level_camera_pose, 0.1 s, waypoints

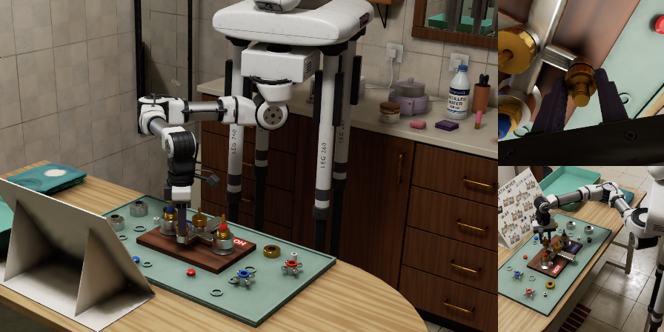R -150 837 1696, 1 100 -1, 8 -1 -100, 30. Base. Camera 935, 1 36 93, 100 -3 0
R463709674501600499508499400030 B500500500

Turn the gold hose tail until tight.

R463709674502600500443501418019
